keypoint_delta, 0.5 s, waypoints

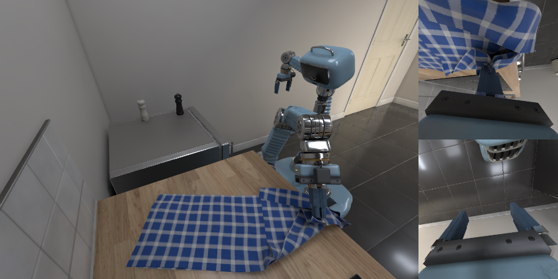R 505 474 1327, 0 100 0, -91 0 -41, 94. L 268 439 307, -2 78 -63, 99 -7 -12, 3. Camera 1405, -2 55 83, 100 4 0

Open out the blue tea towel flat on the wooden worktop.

R500500500 L508494490499478477512487483
